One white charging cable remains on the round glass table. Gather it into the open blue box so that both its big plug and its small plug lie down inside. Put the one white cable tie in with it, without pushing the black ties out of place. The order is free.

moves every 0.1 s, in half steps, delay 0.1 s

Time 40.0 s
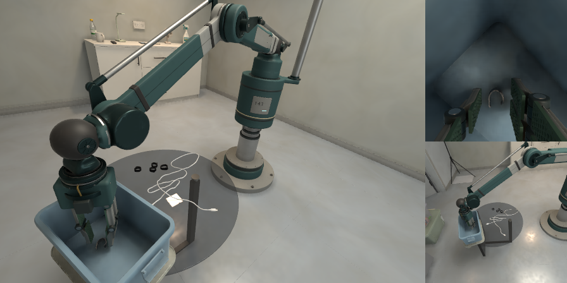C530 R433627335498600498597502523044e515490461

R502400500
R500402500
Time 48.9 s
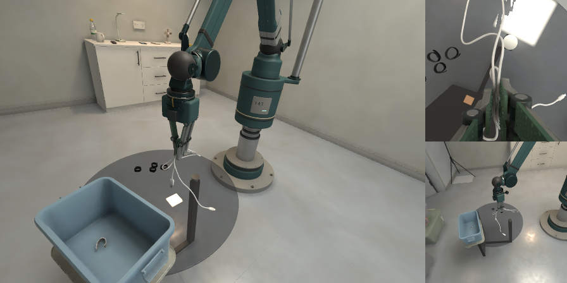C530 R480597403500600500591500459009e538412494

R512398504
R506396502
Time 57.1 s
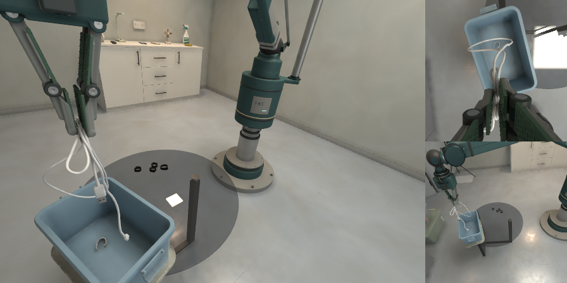C530 R449541321497600496577505564008e529454466

R500588498
R500588498504498498500
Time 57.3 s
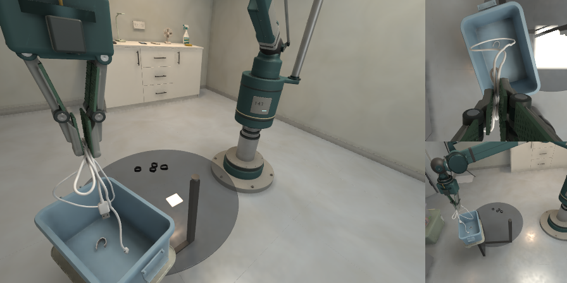C530 R449551321497600496577505564008e528456465

R500588498
R502588498
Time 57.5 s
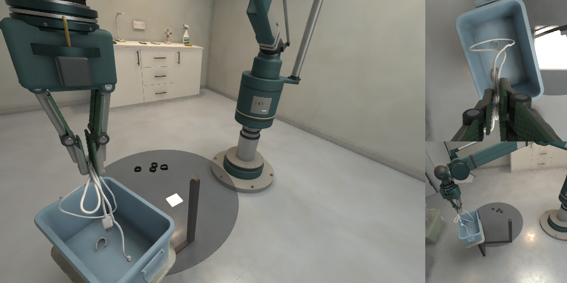C530 R449561321498600497577503564008e527461463

R502586500
R502586500502500500500
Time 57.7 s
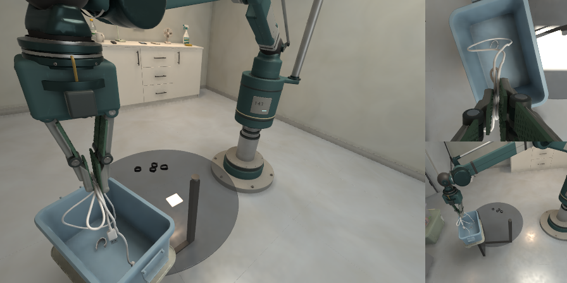C530 R449571321498600497577503564008e527464462

R500588498
R500588498502500498500
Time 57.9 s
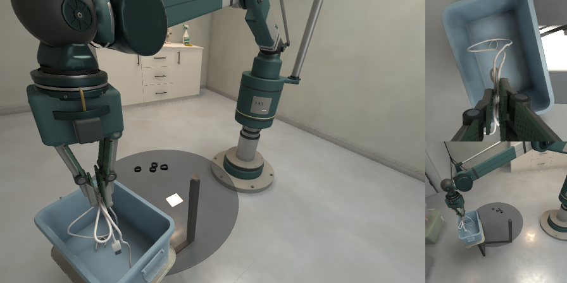C530 R449581321498600497577503564008e526470460

R500588498
R502588498
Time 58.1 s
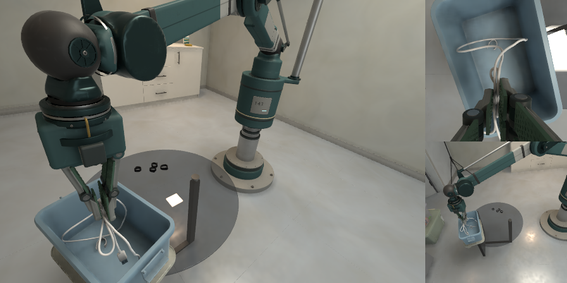C530 R449591320499600498577502564008e525476459

R502588498502498500500
R500586500
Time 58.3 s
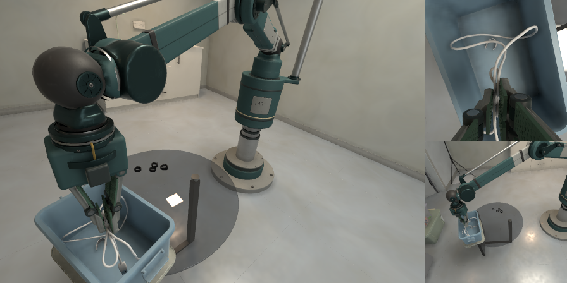C530 R449601320499600498577502564008e525482457

R492584508502494498500
R484578520502488498500
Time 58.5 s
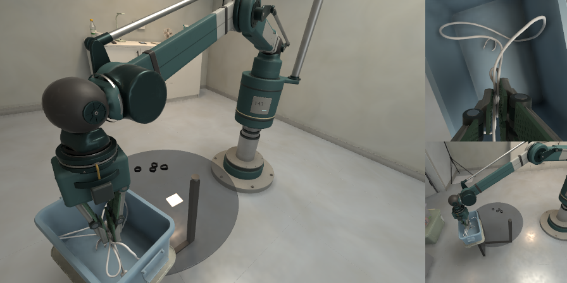C530 R449611321499600499576501566008e523488456

R474570532502482500500
R468562540502476500500
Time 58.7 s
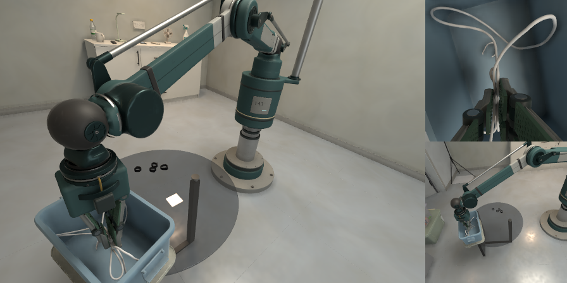C530 R446619325499600499571501570008e522491457

R468552542502476498500
R470544538502478498500
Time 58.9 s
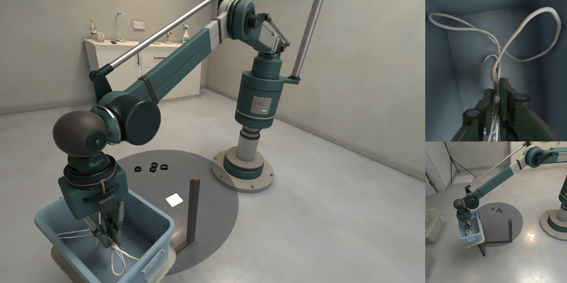C530 R442625329500600499564501577008e519492458

R476532530502482500500
R482526524502486500500
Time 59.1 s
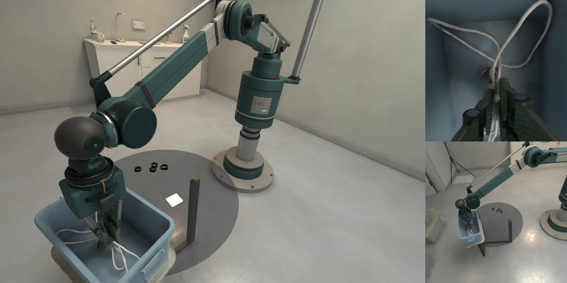C530 R440629333500600499558501581008e517493459

R488516516502490500500
R492510510
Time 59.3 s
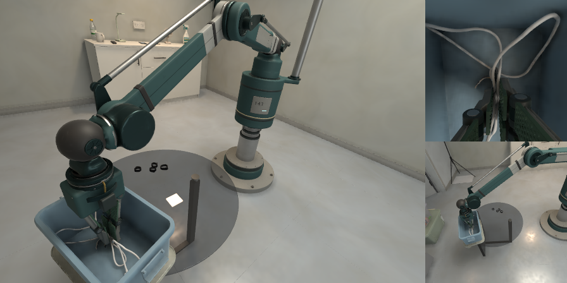C530 R438631335500600499555500584008e516493460

R496504504
R498502500500498500500
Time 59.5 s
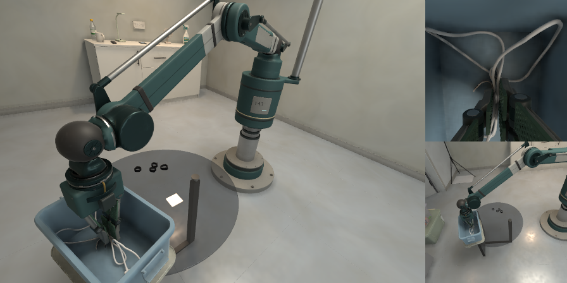C530 R438632335500600500555500584008e516494460

hold
hold
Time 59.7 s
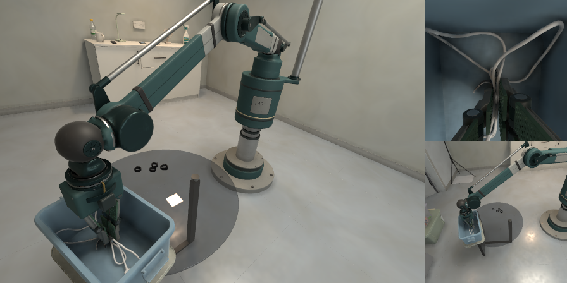C530 R438632335500600500554500584008e516494460

R500500500500500500534
hold
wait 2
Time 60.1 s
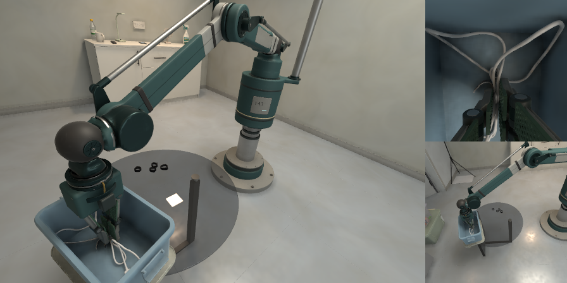C530 R438632335500600500555500584008e516494460

hold
hold
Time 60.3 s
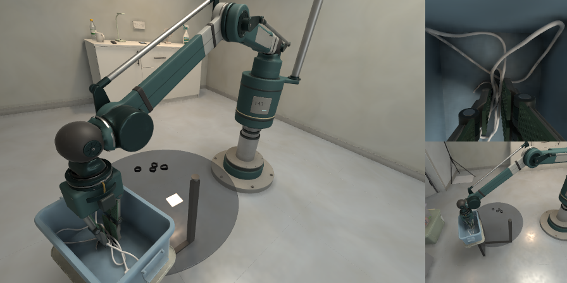C530 R438632335500600500554500584035e516494460

hold
hold
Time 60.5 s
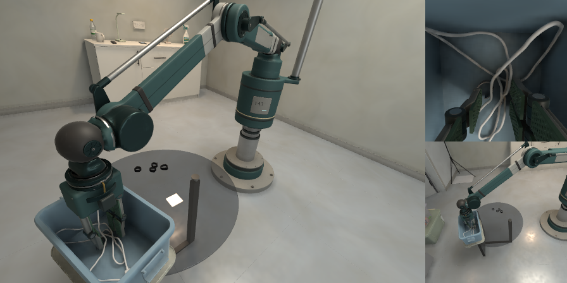C530 R438632335500600500554500584042e516494460

R500496500
R500480500
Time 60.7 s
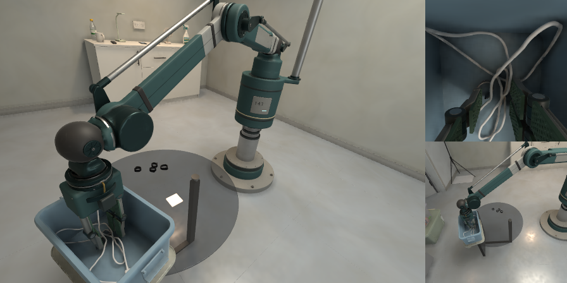C530 R438632335500600500554500584042e516494460

R500460500
R500446500
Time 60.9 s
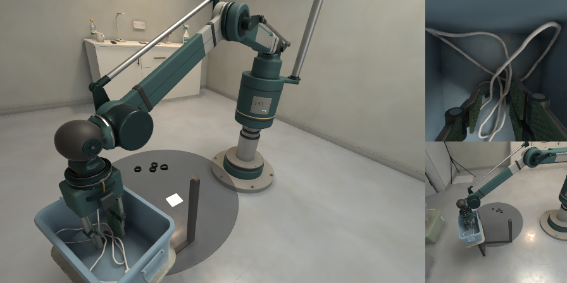C530 R438629335500600500554500584042e516491460

R500440500
R500428500
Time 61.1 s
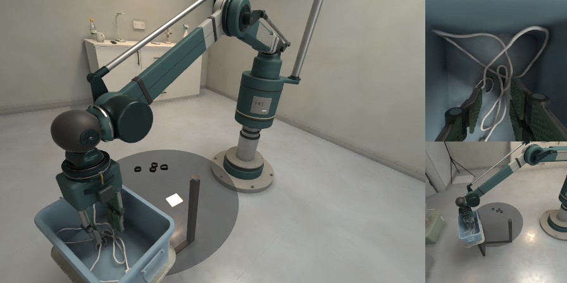C530 R438622335500600500554500584042e517486461

R500414502
R500406500
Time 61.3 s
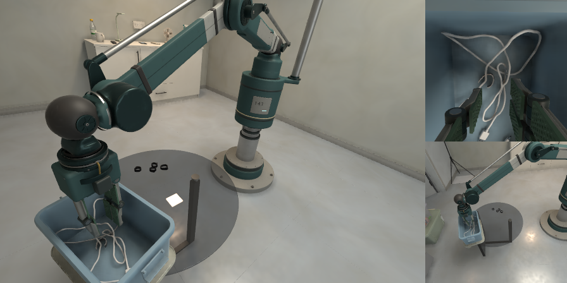C530 R438614335500600500554500584042e517479462

R496402500500500500540
R486404500500500500540
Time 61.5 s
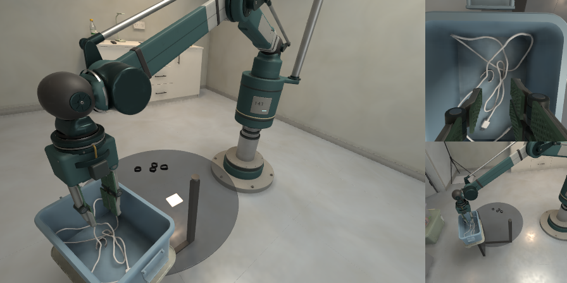C530 R438603335500600500554500584042e518473464

R474406500500500500540
R464416498500500500540
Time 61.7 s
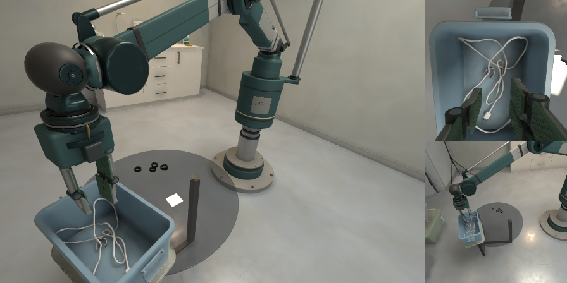C530 R435592336500600500554499584044e518470465

R458424500498500502540
R464444500498500502540
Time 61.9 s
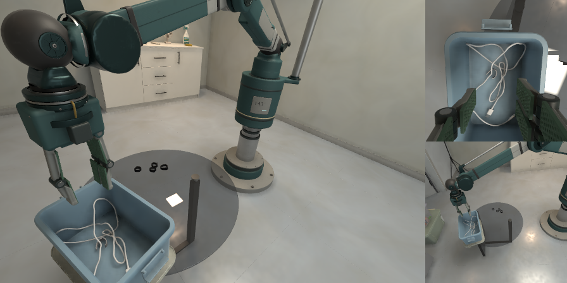C530 R431582336501600501554499584080e516469466

R476462498498500502540
R486484498498500502540
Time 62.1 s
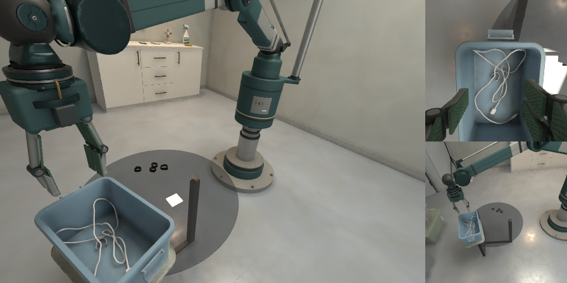C530 R428576336500600501554499584089e515470467

R494496500498500500540
R498502500500500500540
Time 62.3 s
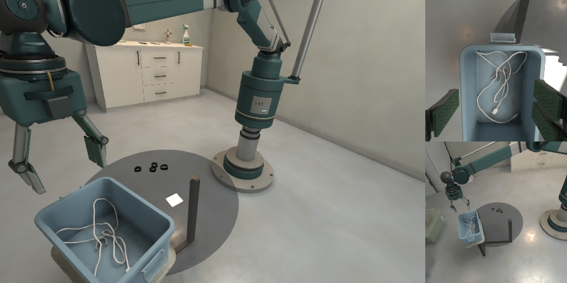C530 R426575336500600500554500584130e515470467

R500500500500500502526
hold
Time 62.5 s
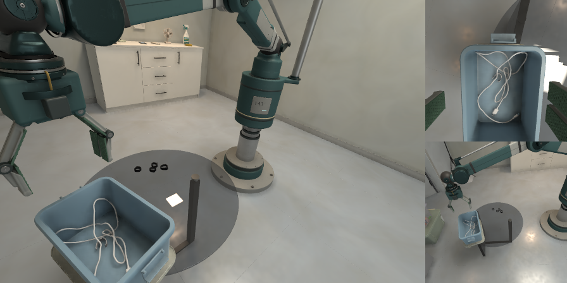C530 R426575336500600500554500584161e515470467

R500500500500500500500
hold
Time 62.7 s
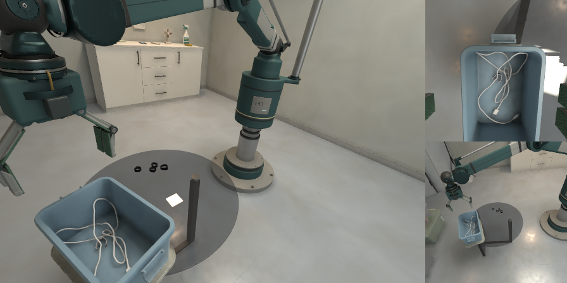C530 R426575335500600500554500584164e515470467

hold
hold
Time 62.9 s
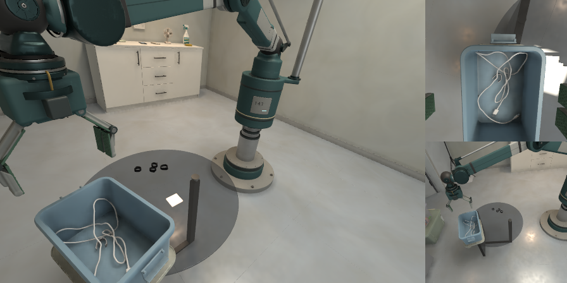C530 R426575335500600500554500584164e515470467

hold
hold
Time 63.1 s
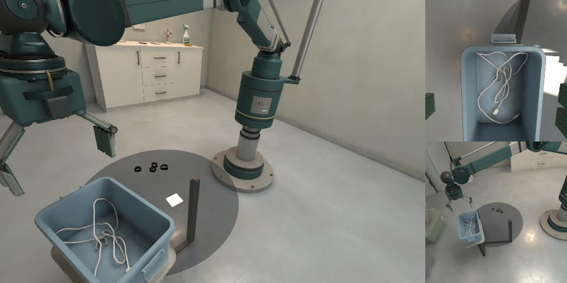C530 R426575335500600500554500584164e515470467

hold
hold
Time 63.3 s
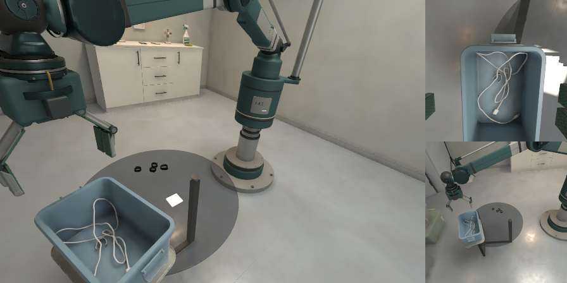C530 R426575335500600500554500584164e515470467

hold
hold
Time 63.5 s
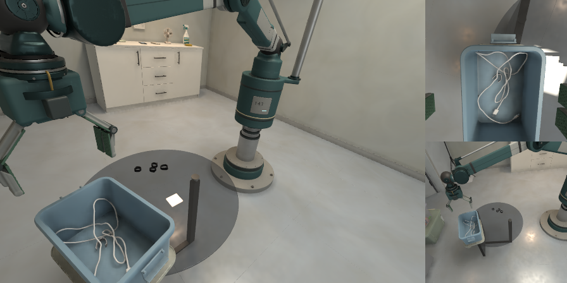C530 R426575335500600500554500584164e515470467

hold
hold
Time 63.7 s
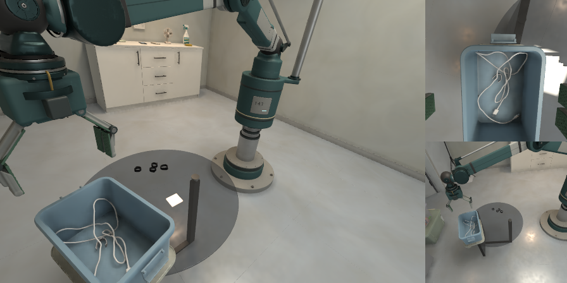C530 R426575335500600500554500584164e515470467

hold
hold
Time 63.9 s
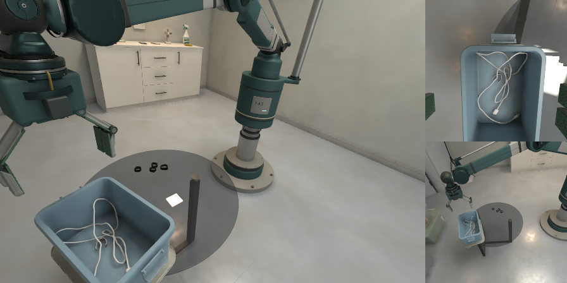C530 R426575335500600500554500584164e515470467

done
